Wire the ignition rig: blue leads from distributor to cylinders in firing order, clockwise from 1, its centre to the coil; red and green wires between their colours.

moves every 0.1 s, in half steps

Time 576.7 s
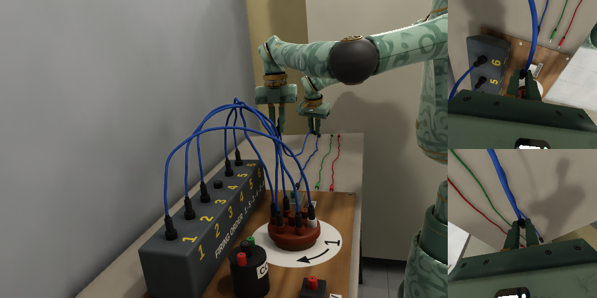C516 R580592586503596528418487556013e639534612 L532559486495600493595503470013e566511425

R488482397478510519500 L487424461534498488500
R487482394478508519500 L489424462534498488500
R489482395479508518500 L489422462534498488500
R490480394479508518500 L489424462534498488500
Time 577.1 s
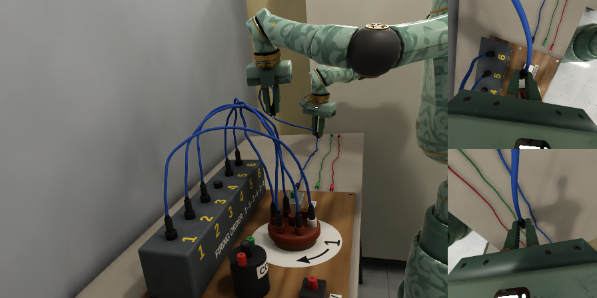C516 R577588560490599511425485565013e636536607 L529540477504597523596502473013e570507412

R489480395479508518500 L489426462533498490500
R490482405482508517500 L490434467529498492500
R492484421486508515500 L491444473524498492500
R495486442488506511500 L493458481519498493500
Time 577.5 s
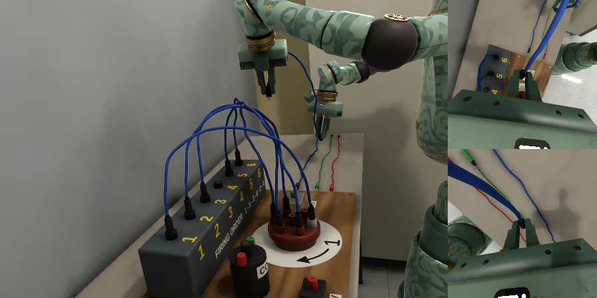C516 R575584541479598500431485571013e631538600 L527527470509590543597502475013e574504405

R497490460491502506500 L496472488512498496500
R499494480 L499486494506500499500
R500498493499500502500 L501496498
hold
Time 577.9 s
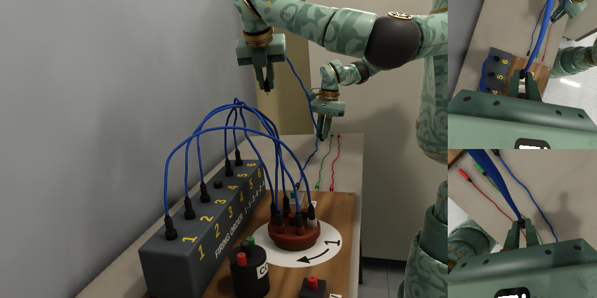C516 R575583537476597497432486572013e630539598 L526524469510588546597502475013e575503404

hold
hold
hold
hold
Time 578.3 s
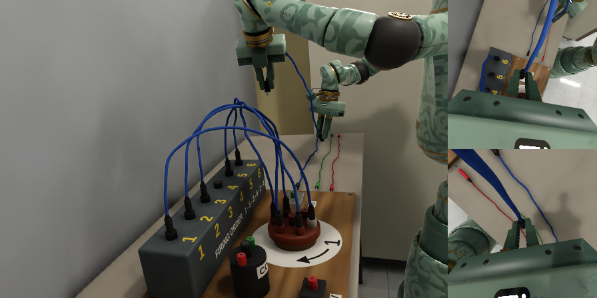C516 R575583537476597497432486572013e630539598 L526524469510588546597502475013e575503404

B501503502
B504513509
B507527517
B510540525
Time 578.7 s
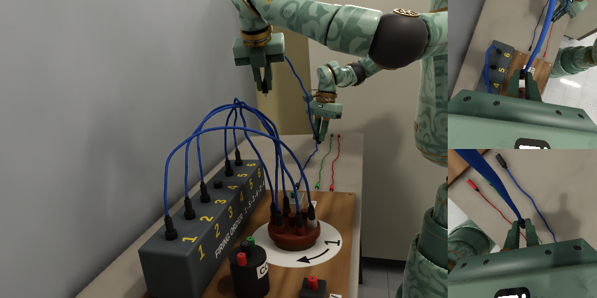C516 R568583527476597496429486569013e624539592 L523524458508588546598502478013e573503396

B512548531
B513552534
B513552534
B512548531
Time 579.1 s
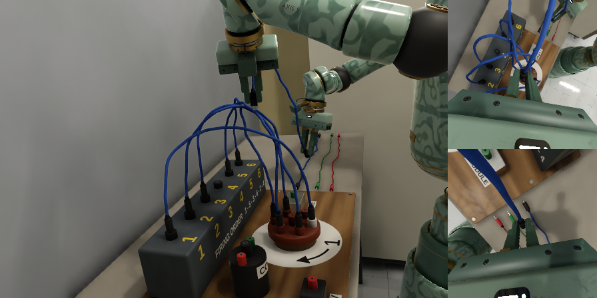C516 R552583496477597494423486562013e601539568 L514524422504588547599502489013e571503368

B510539525
B507527517
B503513509
hold
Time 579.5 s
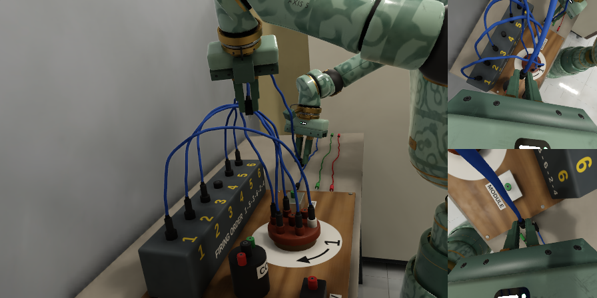C516 R546583482477597493420485558013e589539553 L511525406502588548600502493013e570503351

hold
hold
hold
hold
